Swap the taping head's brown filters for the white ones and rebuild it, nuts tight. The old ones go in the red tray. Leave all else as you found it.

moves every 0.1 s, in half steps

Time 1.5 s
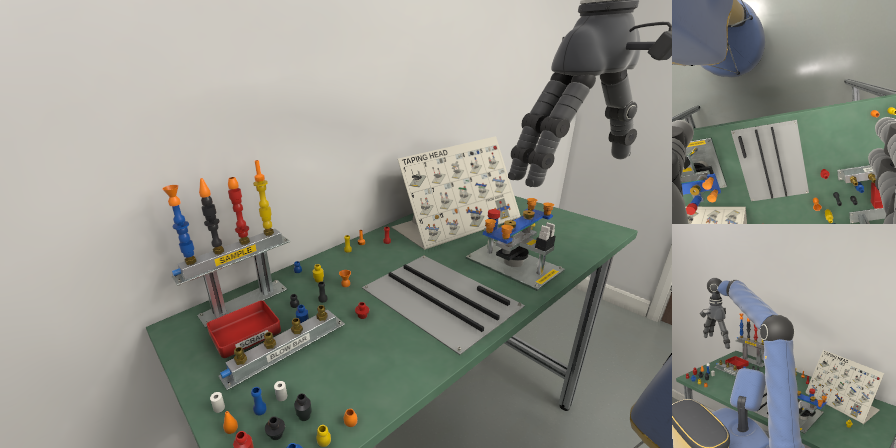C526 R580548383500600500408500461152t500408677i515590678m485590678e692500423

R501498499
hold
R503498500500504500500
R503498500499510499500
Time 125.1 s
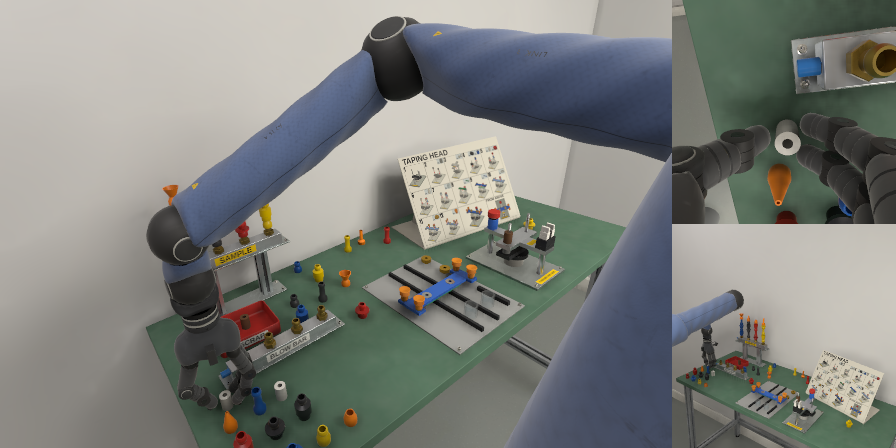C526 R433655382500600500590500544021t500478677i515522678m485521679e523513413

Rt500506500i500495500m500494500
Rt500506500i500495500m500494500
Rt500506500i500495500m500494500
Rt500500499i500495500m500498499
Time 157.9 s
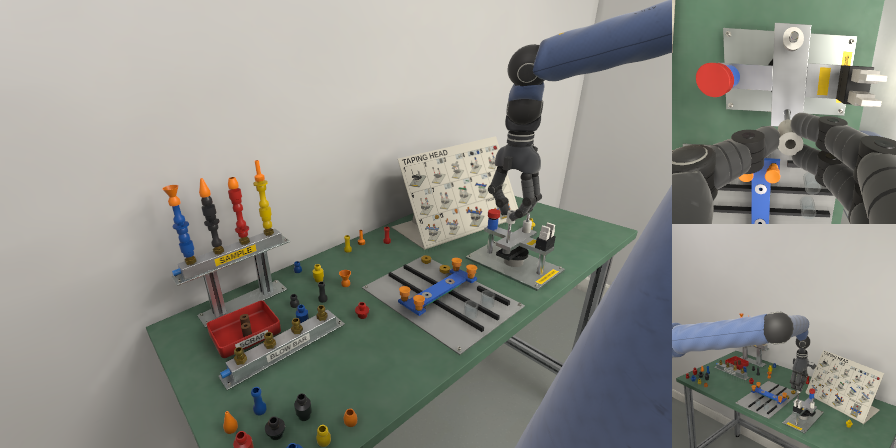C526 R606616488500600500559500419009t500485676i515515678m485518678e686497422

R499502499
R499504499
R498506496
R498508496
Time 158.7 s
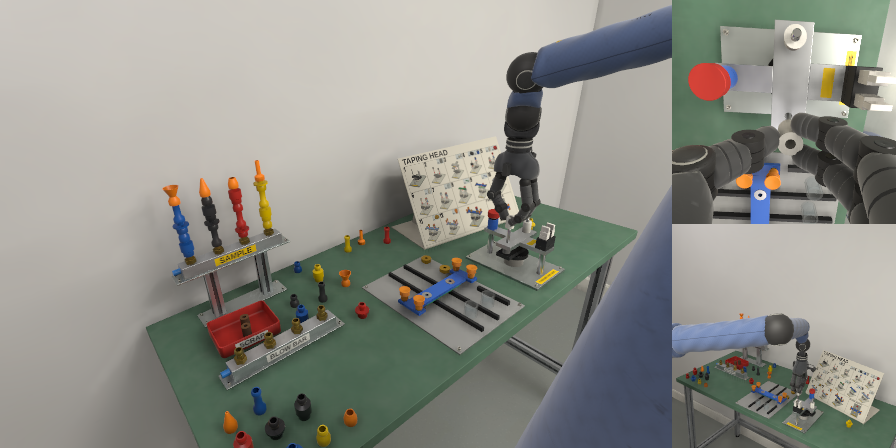C526 R606620489500600500559500419009t500485676i515515678m485518678e686499423

R500506497
R500506497
R500506497
R500506497
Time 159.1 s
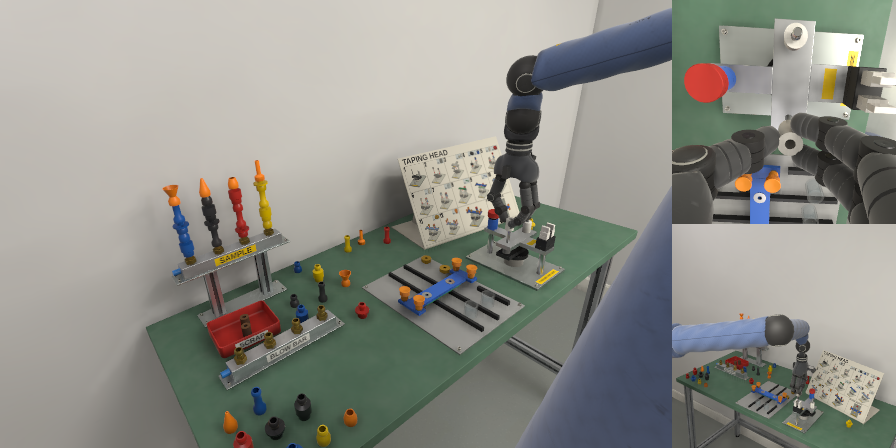C526 R606622489500600500559500419008t500485677i515515677m485518678e686499423

R500510497
R499508499
R497508497
R498506496
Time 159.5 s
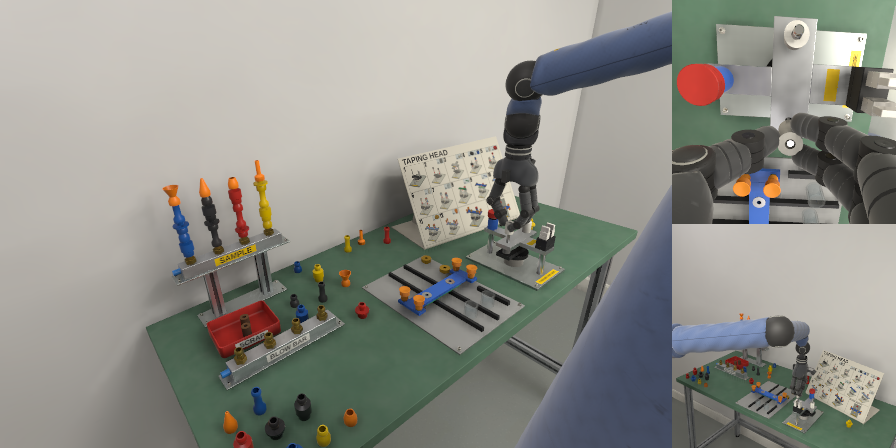C526 R606625489500600500559500419008t500485677i515515677m485518678e685501423

R500506497
R500506497
R498506496e493502505
R497506497
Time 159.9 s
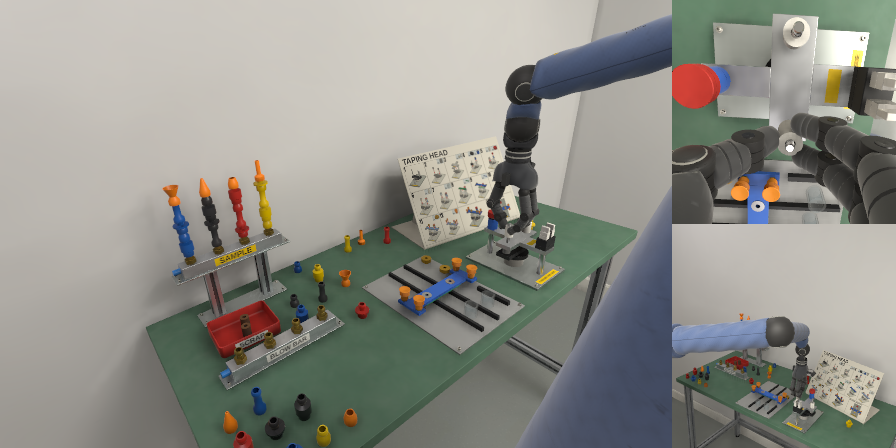C526 R606627489500600500559500419008t500485677i515515677m485518678e685501424

R499506499
R500508497
R500508497
R500506497
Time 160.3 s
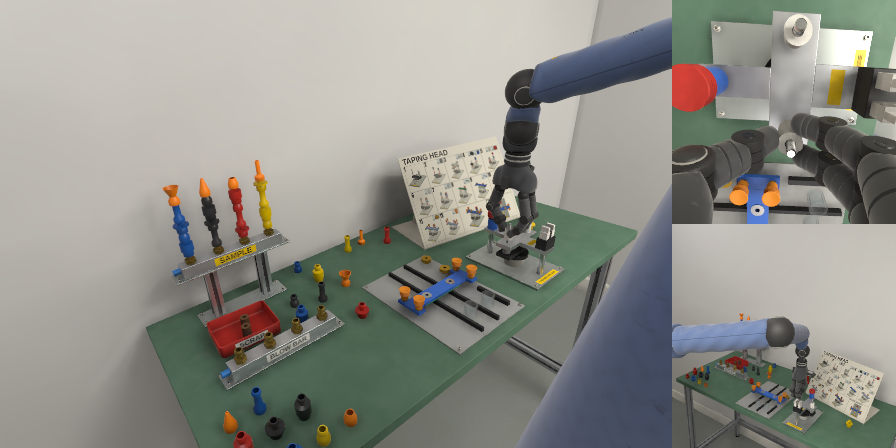C526 R606629489500600500559500419008t500485677i515515677m485518678e685502424

R500506497
R500506497
R498508496500500500500
R497506497
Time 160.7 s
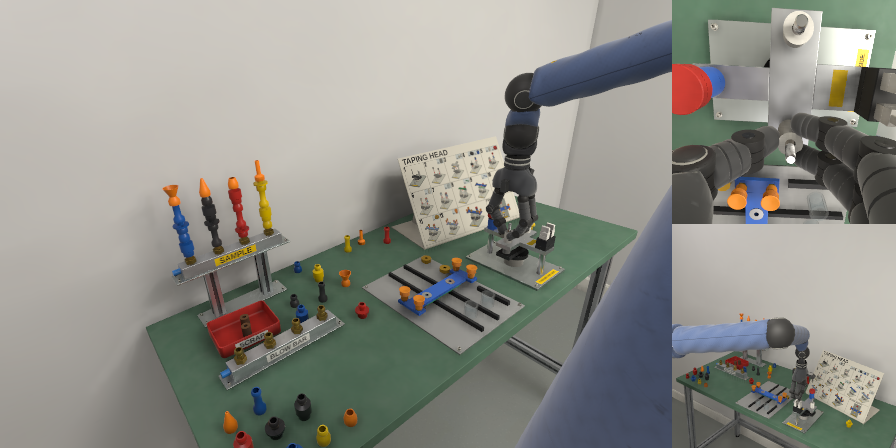C526 R606631488500600500559500419008t500485677i515515677m485518678e684503425

hold
hold
R500496497
hold
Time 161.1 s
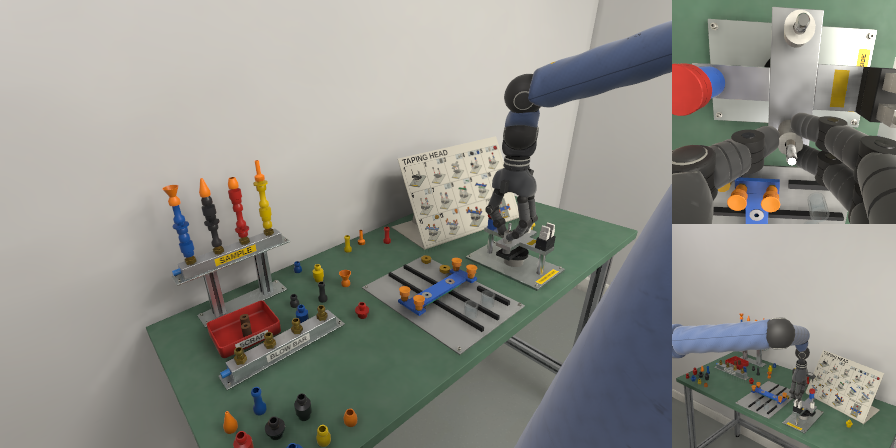C526 R606631489500600500559500419009t500485677i515515677m485518678e684503425

Rt500503499i500498500m500497499
Rt500500499i500499500m500499500
Rt500498500i500501500m500502500
Rt500497500i500503500m500503500
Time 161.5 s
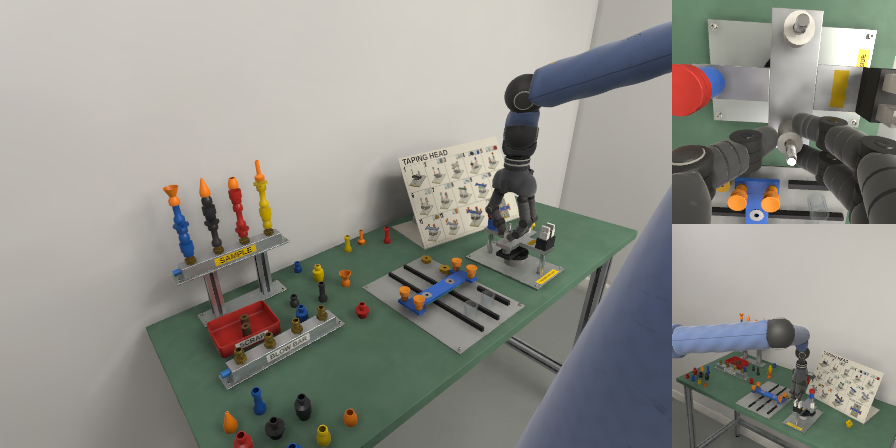C526 R606631489500600500559500419011t500483677i515516678m485519678e684503425

Rt500497500i500504500m500504500
Rt500490500i500509500m500509500
Rt500487500i500511500m500511500
Rm500507500
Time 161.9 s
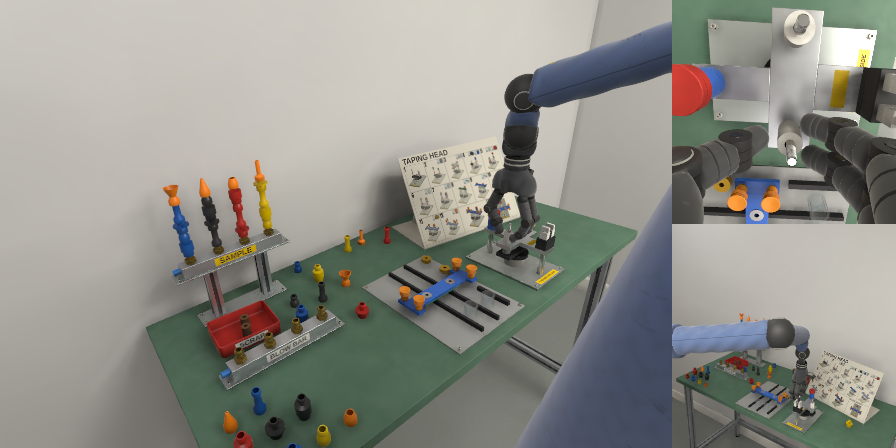C526 R606631489500600500559500419031t500473677i515525678m485528678e684503425

Ri500506500m500502500
hold
hold
hold
R498486496
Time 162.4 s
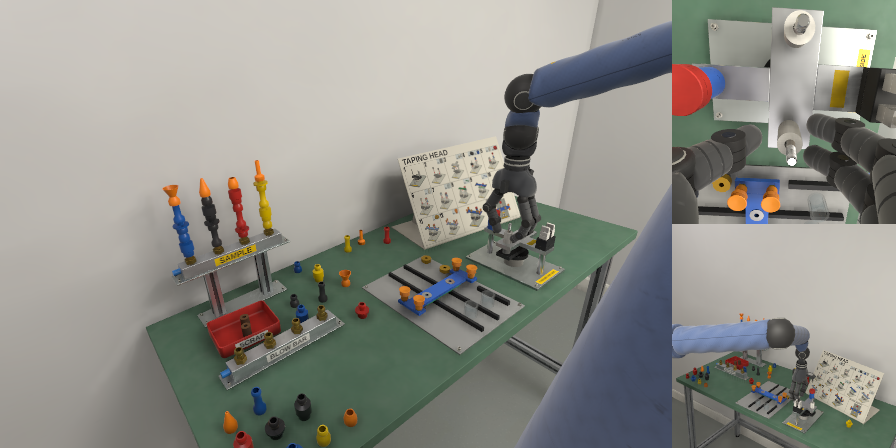C526 R606631489500600500559500419037t500469677i515529678m485529678e684503425

R497466494
R492462488
R486476474
R475498459
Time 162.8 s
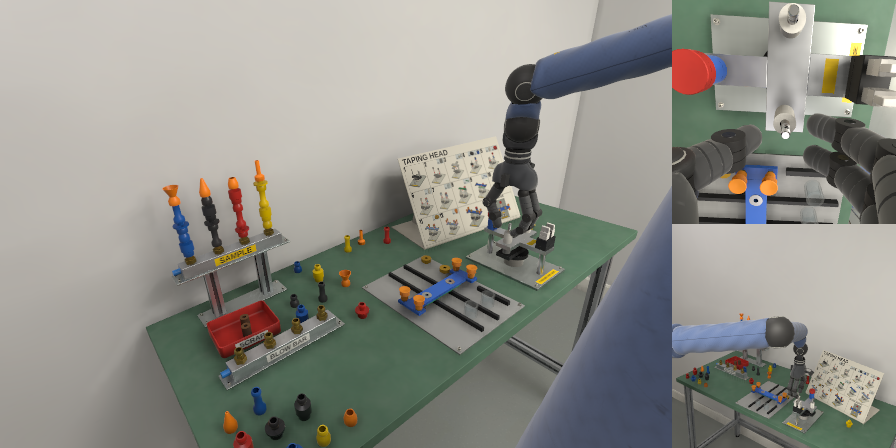C526 R604626486500600500559500420037t500469677i515529678m485529678e686501423

R463516445e492506506
R457530431e489510509
R452536422e488516510
R450540419e488526513
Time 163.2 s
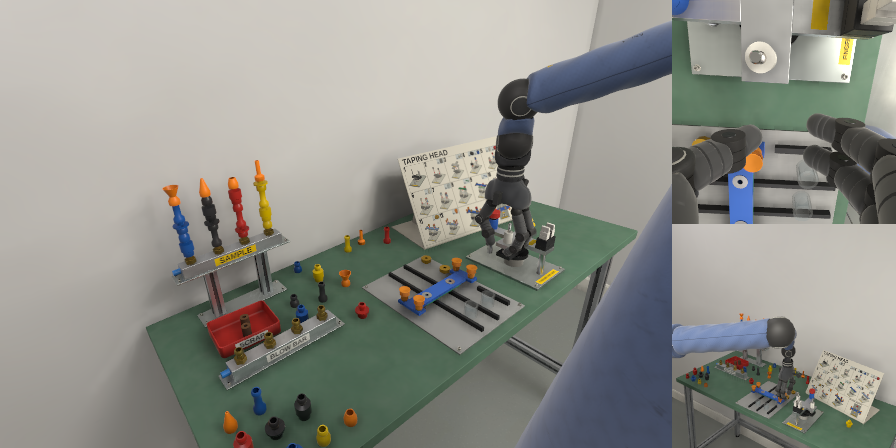C526 R594633471500600500559500419037t500469677i515529678m485529678e684502425

R449544416e495548514
R451542420e491550516
R457540426e482538516
R462532438e478524515
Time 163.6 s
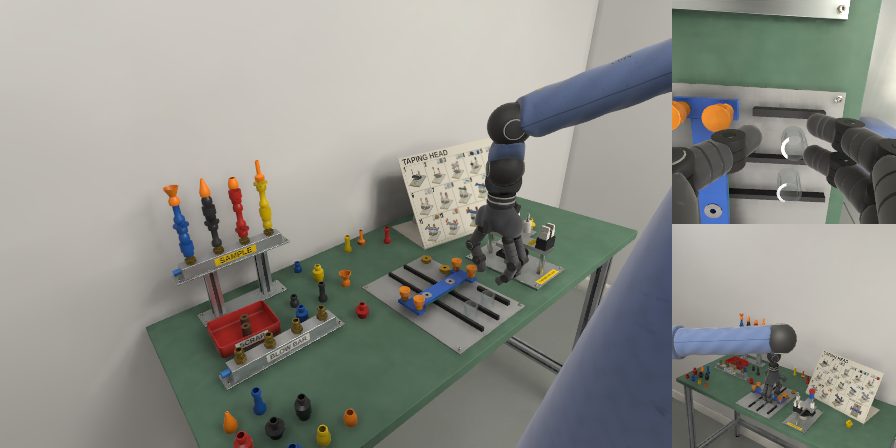C526 R585642455500600500559500419037t500469677i515529678m485529678e680510429

R469524450e481516512
R480516466
hold
hold
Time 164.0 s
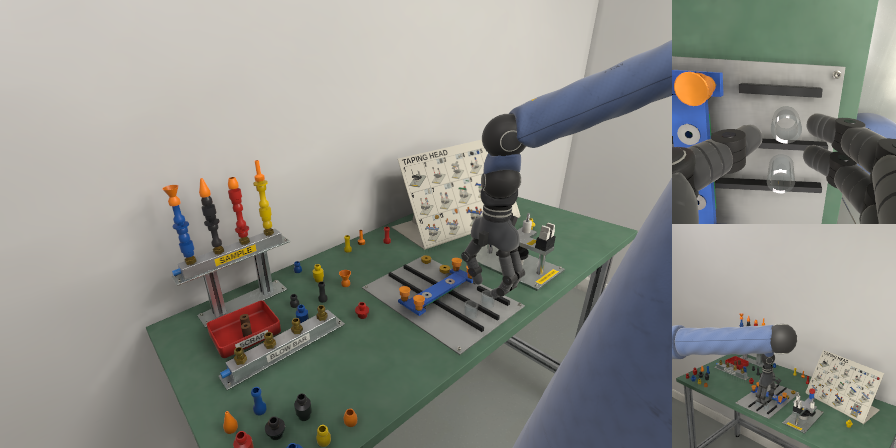C526 R581646450500600500559500419037t500469677i515529678m485529678e677512431

R500496497
hold
R498506496
R500524497
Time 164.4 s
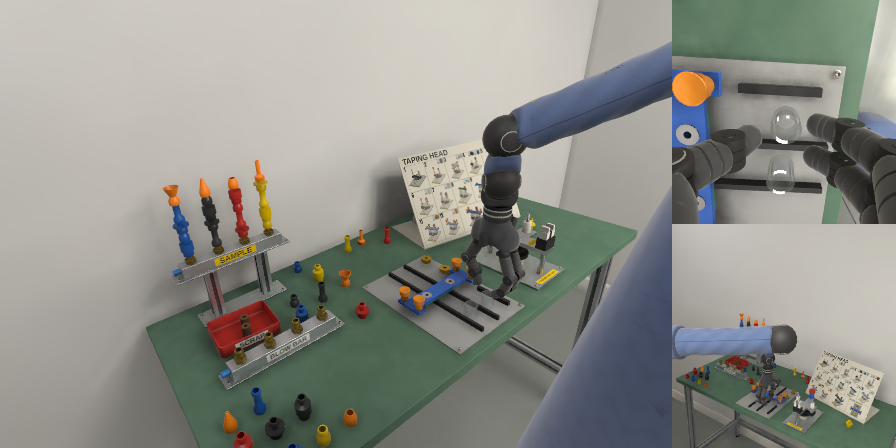C526 R581647450500600500559500419037t500469677i515529678m485529678e677513431

R500534497
R500534497
R500522497
R500508497
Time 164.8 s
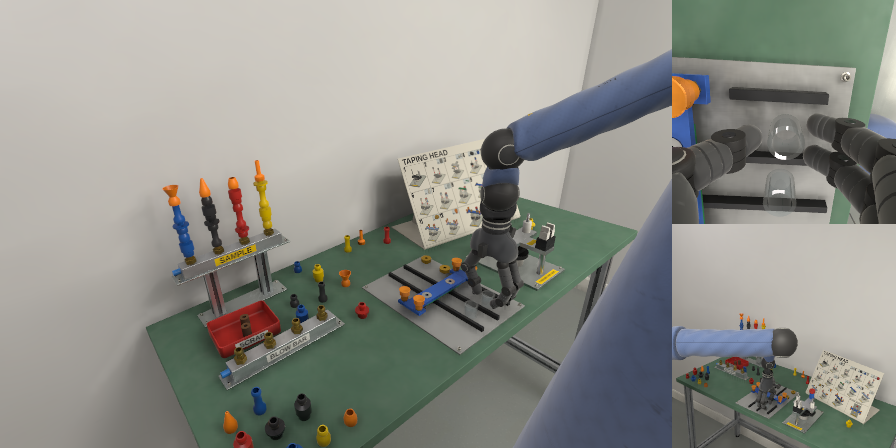C526 R581654450500600499559500419037t500469677i515529678m485529678e676517432

hold
hold
Rt500505500i500496500m500496500
hold
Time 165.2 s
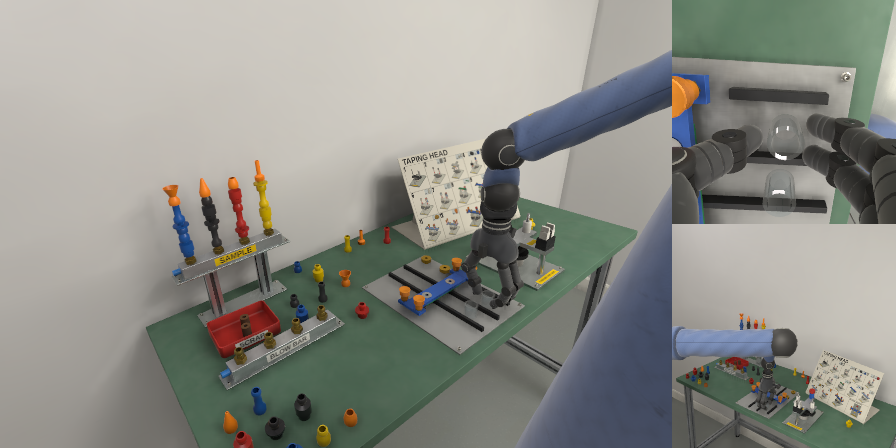C526 R581654450500600500559500419033t500471677i515528678m485527678e676517432

Rt500505500i500496500m500496500
Rt500505500i500496500m500496500
Rt500505500i500496500m500496500
Rt500505500i500496500m500496500
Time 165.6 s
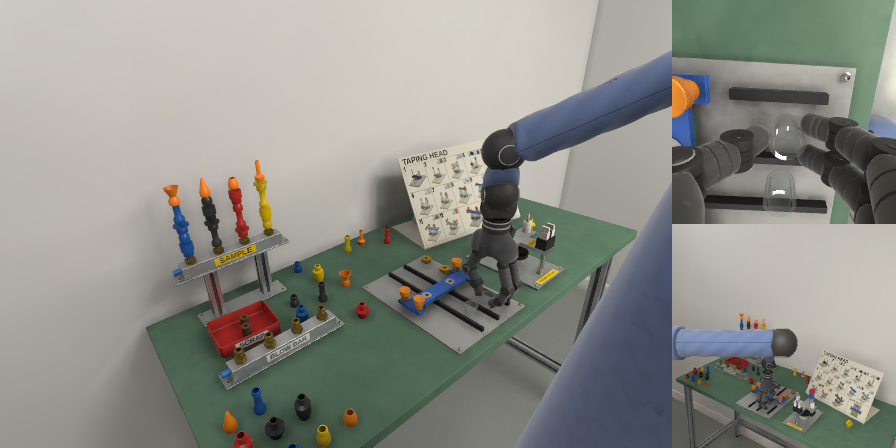C526 R581654450500600500559500419024t500476677i515523678m485523678e676517432

Rt500500499i500495500m500501500
Rt500503499i500499500m500499500
Rt500506498i500497499m500496499
Rt500509497i500497498m500494498
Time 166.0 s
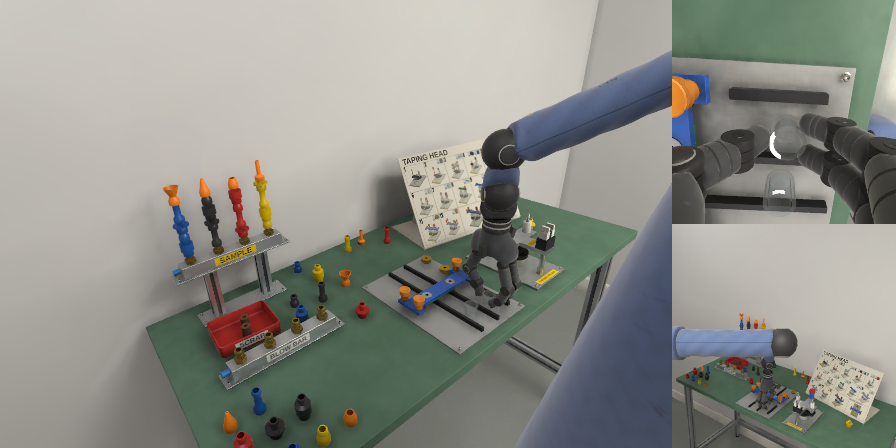C526 R581654450500600500559500419023t500477677i515523678m485523678e676517432

R500484497t500506498m500496498
R500460497i500496499m500495499
R503432500e518468486
R512412505e530458479
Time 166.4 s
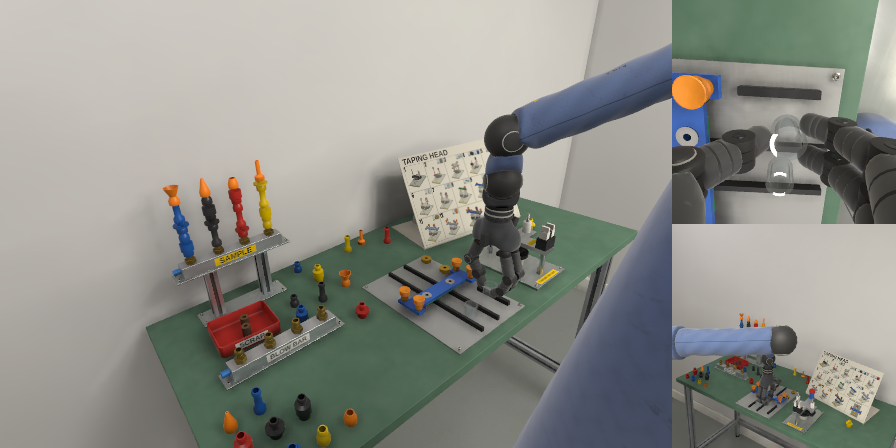C526 R582644450500600500559500419022t500478676i515523678m485523678e678513430

R528404514t500506498i500495498e540458471
R545408525t500507498i500494498m500494498e551464465
R560414535m500493498e558474461
R567422539e559482459
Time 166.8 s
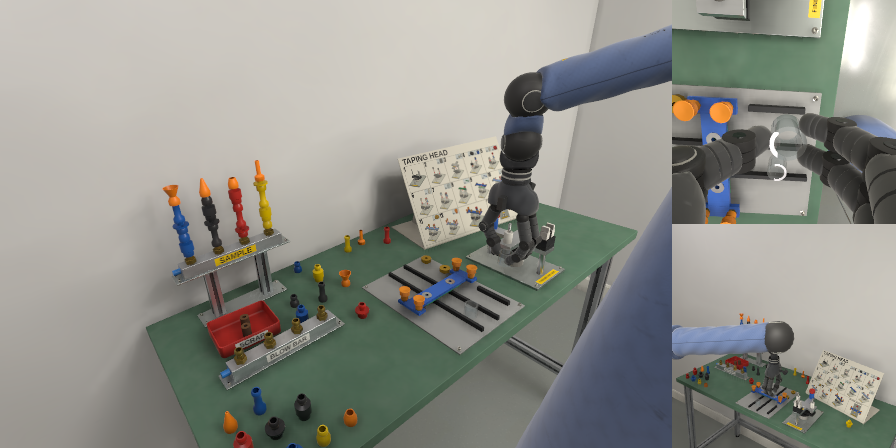C526 R593625456499600500559501419022t500478676i515522678m485523678e689505422

R571426541t500508498e553482459
R573426542
R568428541501500499500
R560436535
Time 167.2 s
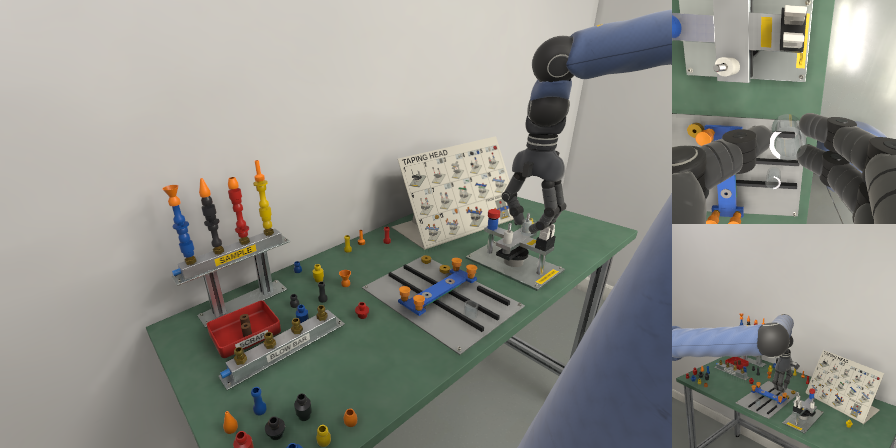C526 R608610465499600500559501419022t500478677i515522678m485523678e700502413

R547450540
R533466549
R526480567e482488511
R527490584e471488520
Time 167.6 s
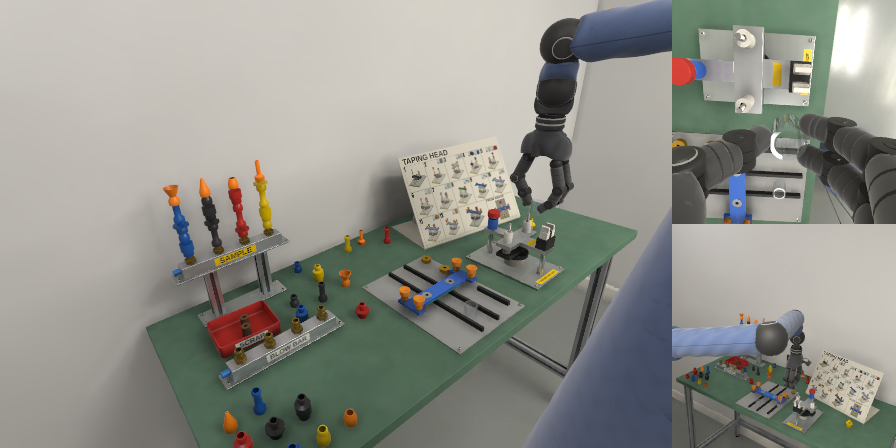C526 R616604478499600500559500420022t500478677i515522678m485523678e701500412

R530494595e468492523
R534500596
R531512585
R524530565
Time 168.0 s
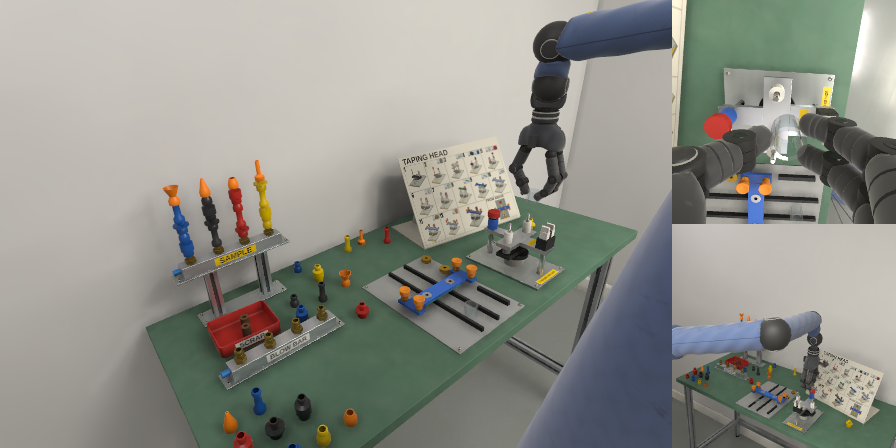C526 R623606498499600499559500419022t500478677i515522678m485523678e695499417

R513548539
R505560515
R500558500
R498548496e495520509
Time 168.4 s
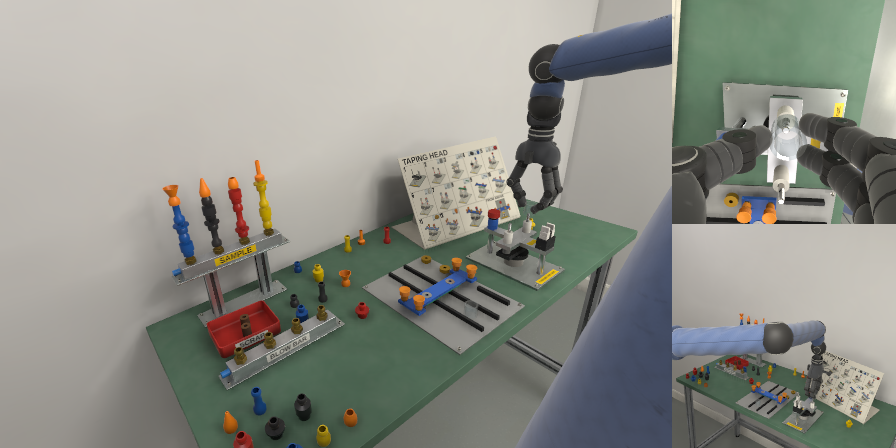C526 R624617501500600500559500419022t500478677i515522678m485523678e692504420

R498532496
hold
hold
R498496496
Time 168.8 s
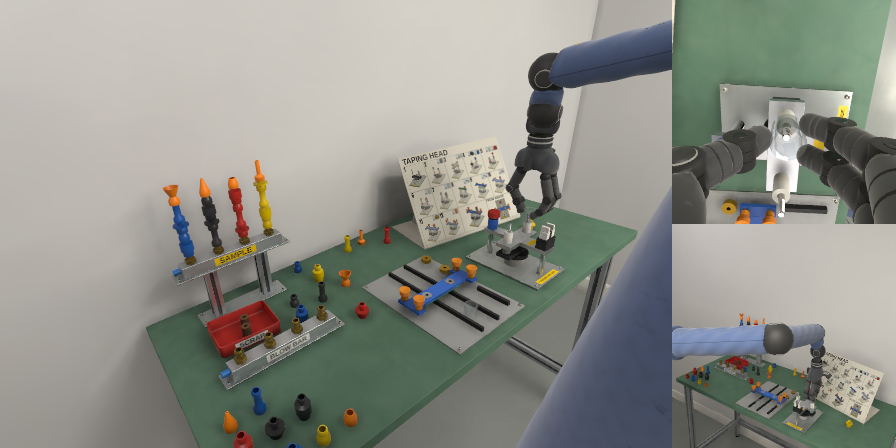C526 R624622501500600500559500420022t500478677i515522678m485523678e692505420

hold
R500498497
R499500499
R497504497
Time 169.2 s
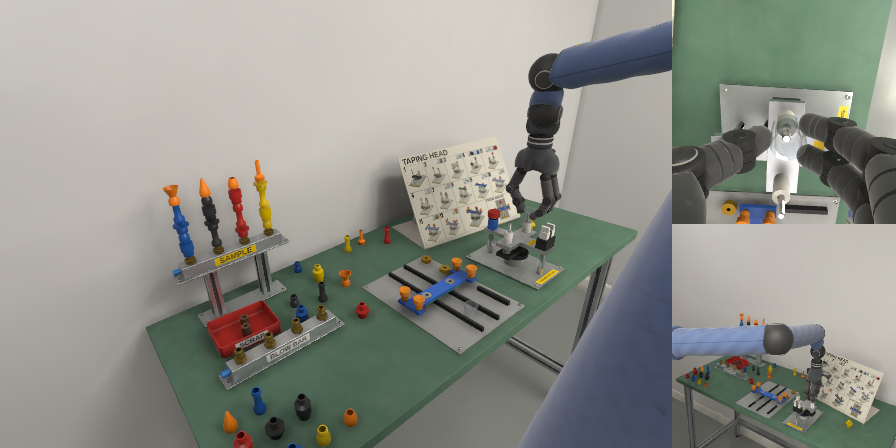C526 R624622501500600500559501419022t500478677i515522678m485523678e692505420

R497506497
R498506496
R500504497
R500506497
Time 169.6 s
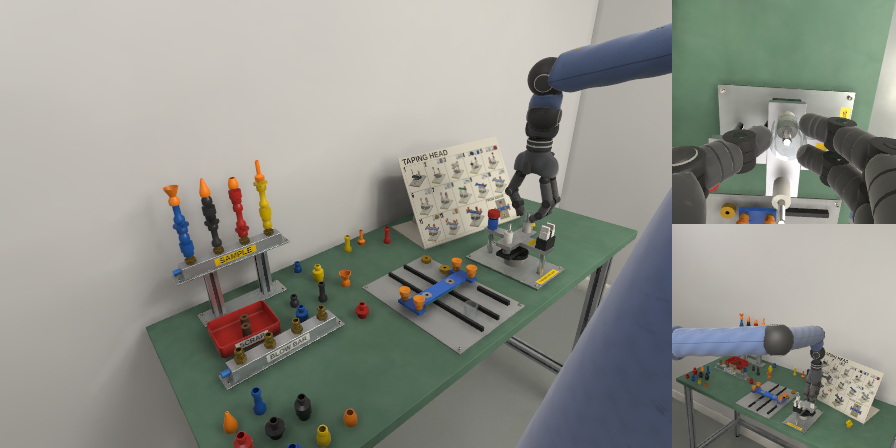C526 R624625501500600500559501420022t500478677i515522678m485523678e692506421

R500506497
R498506496
R497506497
R497508497
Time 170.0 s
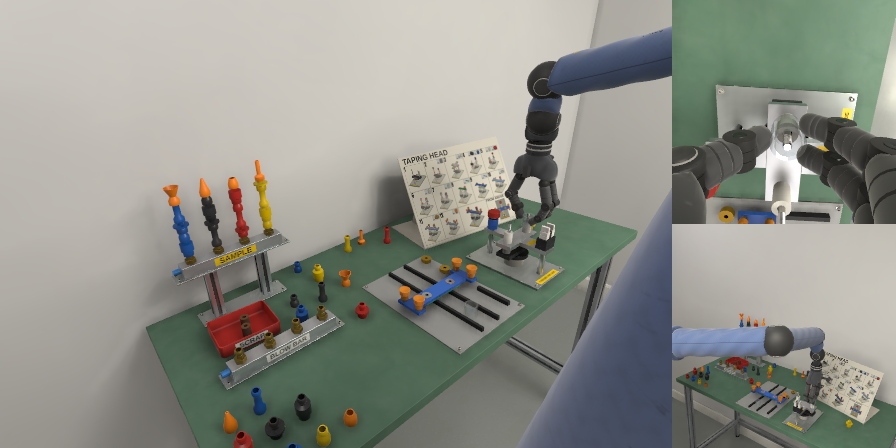C526 R624627501500600500559500420022t500478677i515522678m485523678e692507421

R500508497
R500506497
R500506497
R498506496
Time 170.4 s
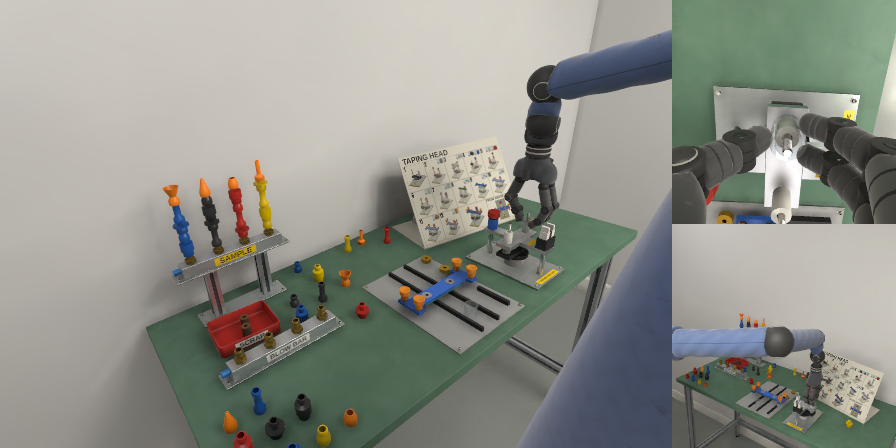C526 R624629501500600500559500420022t500478677i515522678m485523678e691508421

R498506496
R499506499
R499506499
R500504497
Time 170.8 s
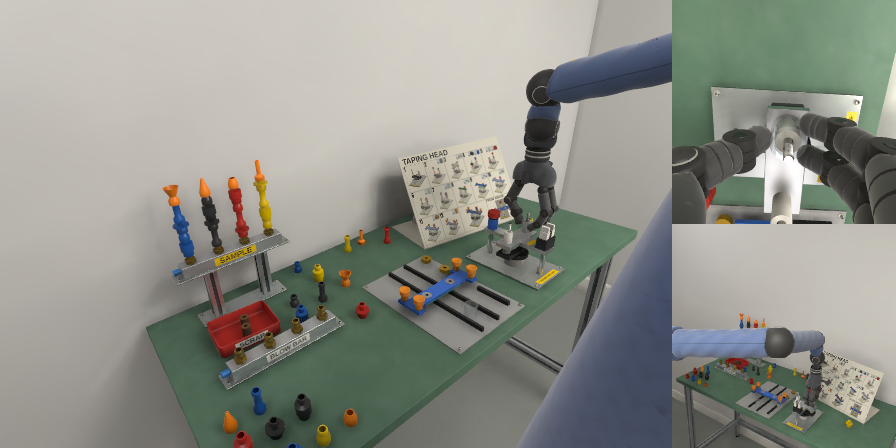C526 R624631502500600500559500420022t500478677i515522678m485523678e691509422

hold
hold
hold
Rt500504499i500497499m500497499
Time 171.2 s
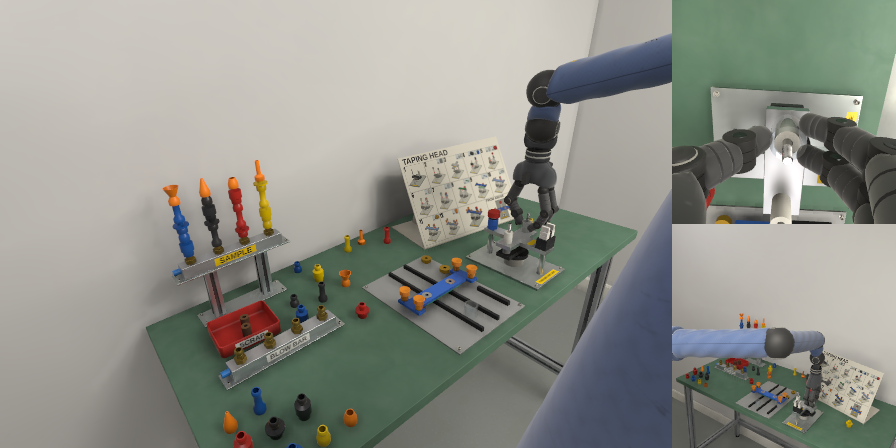C526 R624631501499600500559501420022t500478677i515522678m485523678e691509422

Rt500501500i500499500m500499500
Rt500498500i500502500m500502500
Rt500497500i500503500m500503500
Rt500496500i500504500m500504500
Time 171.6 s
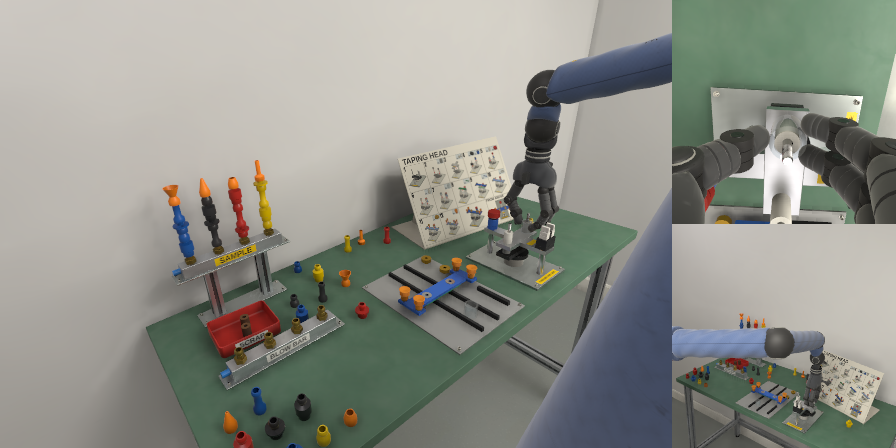C526 R624631502500600500559501420026t500475677i515524678m485525678e691509422

Rt500493500i500507500m500506500
Ri500505500m500504500
Ri500502500
hold
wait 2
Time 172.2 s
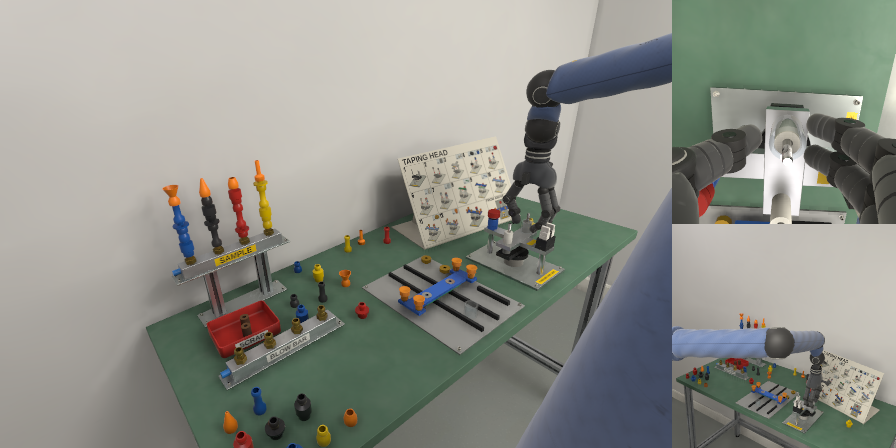C526 R624632501500600500559501420037t500469677i515529678m485529678e691509422

hold
R497486497
R497466497
R497450494
R492444490e497478497
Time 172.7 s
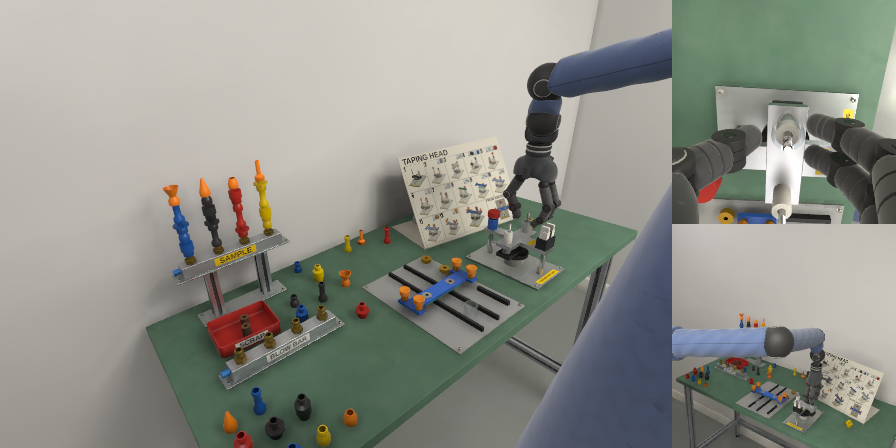C526 R624626501499600501559501419037t500469677i515529678m485529678e692507421

R481454477
R464466459
R449480443
R436484431499500499500
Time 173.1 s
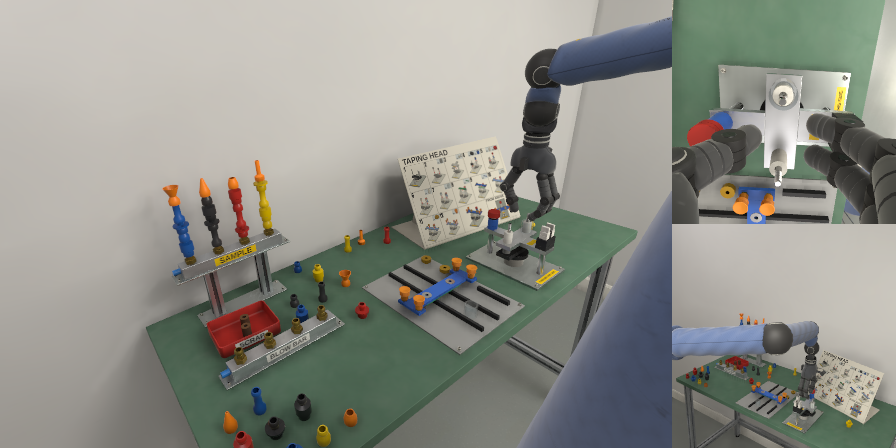C526 R617619494500600501559501419037t500469677i515529678m485529678e693504419

R433490425e488496508
R437500429e488496508
R440512432e485502511
R440528432e481510515
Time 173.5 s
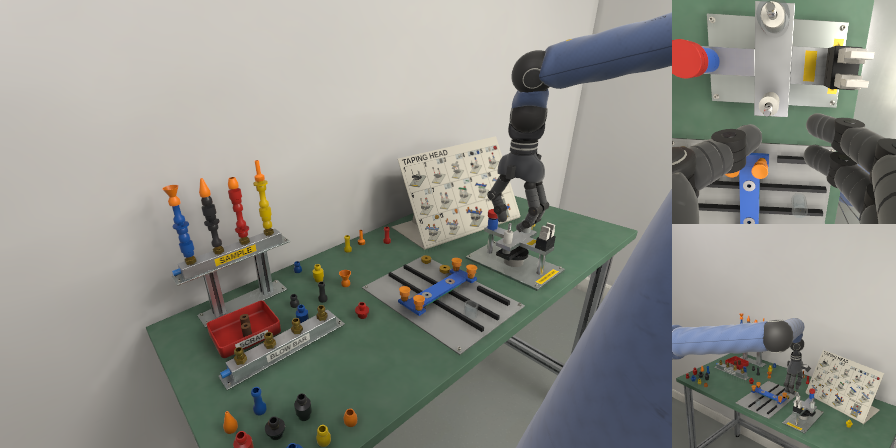C526 R604620479500600501559500419037t500469677i515529678m485529678e690503421

R439538431e478516518
R436542428e473518521
R434544427e467522524
R434544427e464518524
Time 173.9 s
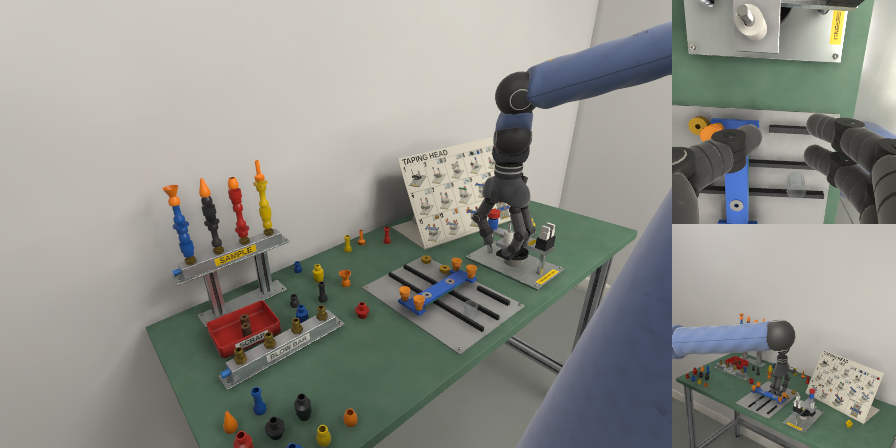C526 R590629465501600500559500419037t500469677i515529678m485529678e684505426

R434546427
R437544426
R439542431
R443540435
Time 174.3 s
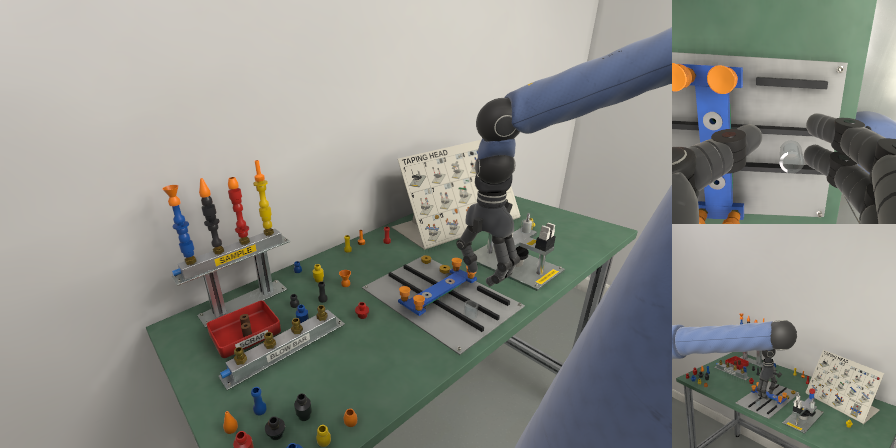C526 R577639450501600500559500419037t500469677i515529678m485529678e674510432

R449534443e452518523
R460526455e463514517
R476514470
R491506483
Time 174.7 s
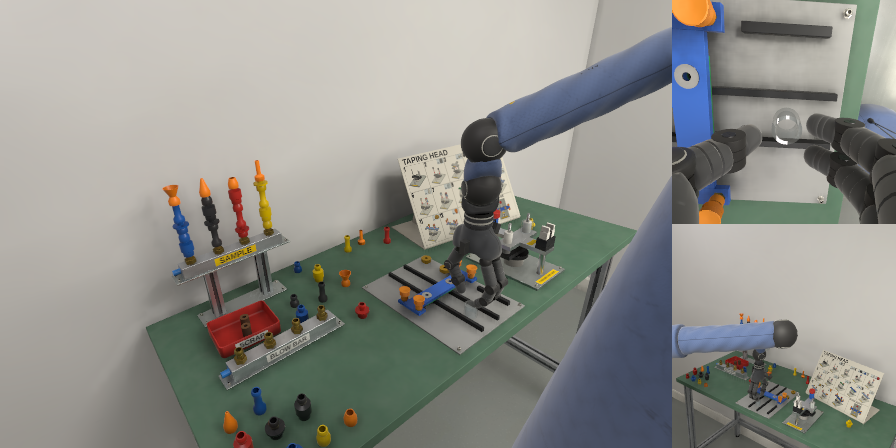C526 R568646440501600500559500419037t500469677i515529678m485529678e665512436

hold
R500496500500500500500
R499496499
R499506499
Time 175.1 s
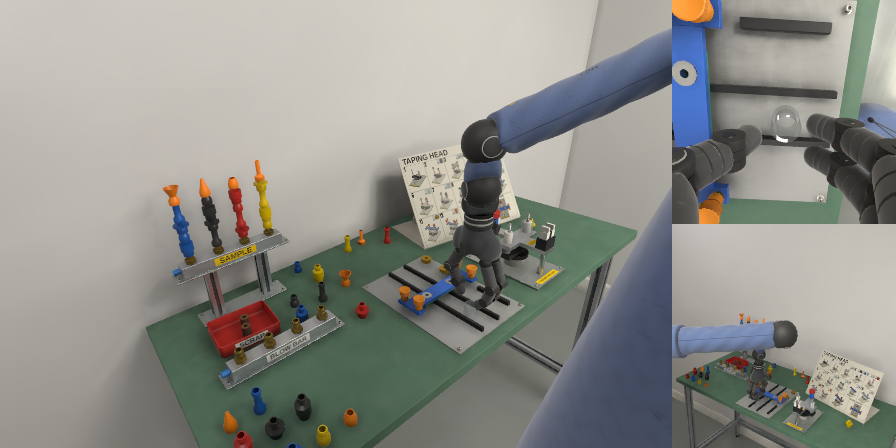C526 R568646440500600500559500419037t500469677i515529678m485529678e665512436

R501524499
R503534500
R501532499
R500522497
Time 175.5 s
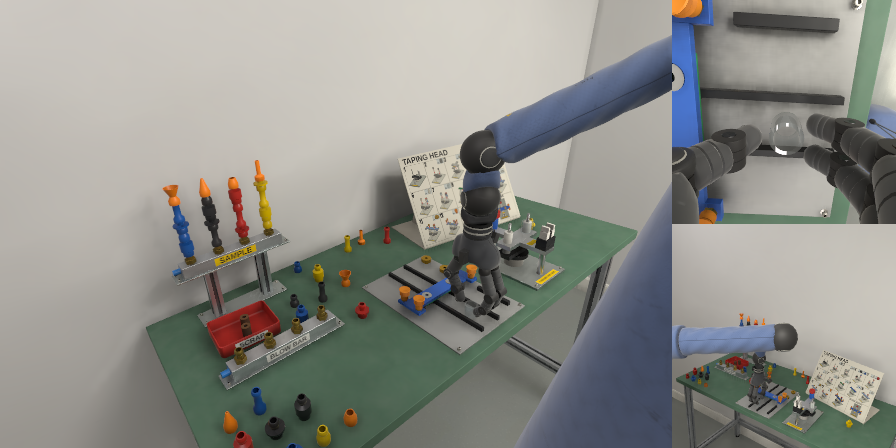C526 R568652441500600500559499419037t500469677i515529678m485529678e664516437

hold
hold
hold
Rt500506499i500495500m500494499
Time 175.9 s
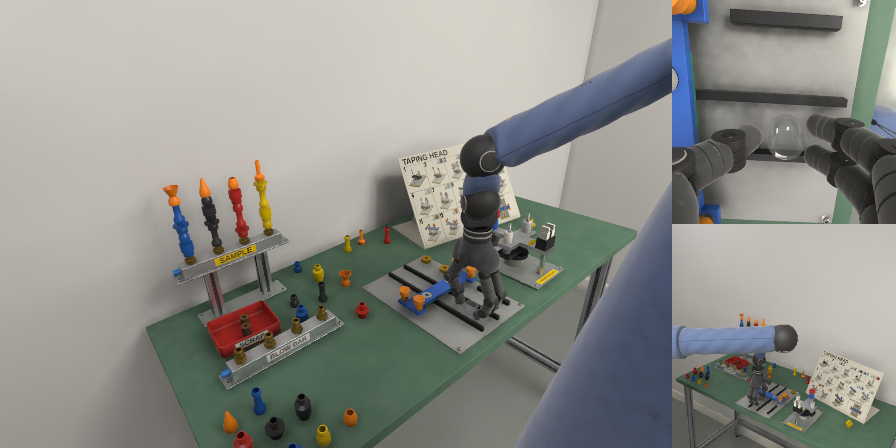C526 R568653441500600500559500419037t500469677i515529678m485529678e664517437

Rm500494499
Rt500506500m500495500
Rt500505500i500495500m500496500
Rt500505500i500495500m500496500
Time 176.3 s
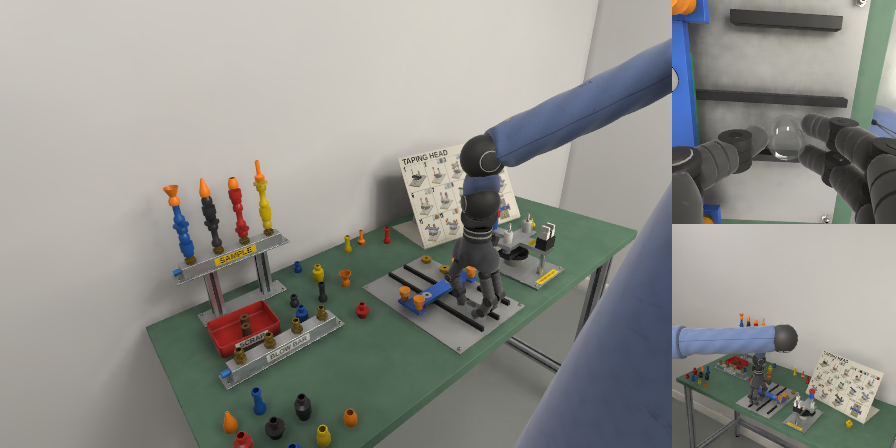C526 R568653441500600500559500419026t500475677i515524678m485524678e664517437

Rt500502500m500495500
Ri500499500m500499500
Rt500505498i500498499m500498499
Rt500508497i500496498m500496498
Rt500509497i500495498m500495498
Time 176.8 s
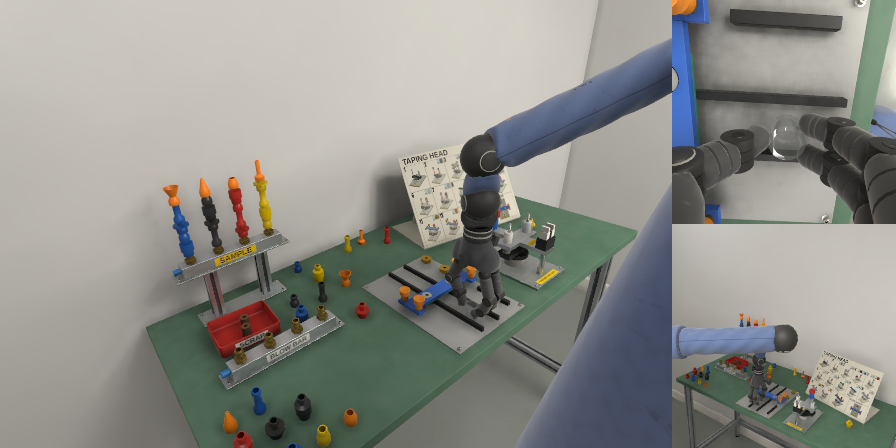C526 R568653441500600500559500419023t500477676i515522678m485523678e664517437

R500486497i500494498m500494498
R500464497
R506442508e518470489
R517428520e529462483
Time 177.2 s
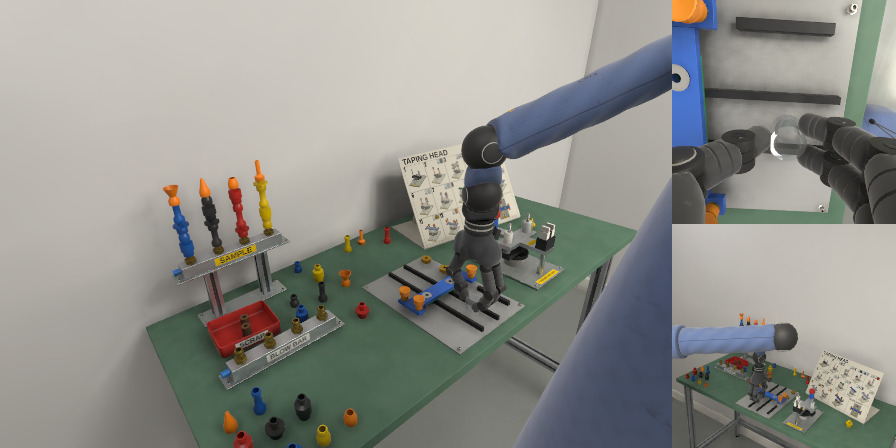C526 R569647441500600500559500419022t500478676i515522678m485523678e666514436

R529426537e543464477
R542432552e546472474
R548436563e550476472
R550440564e546478474
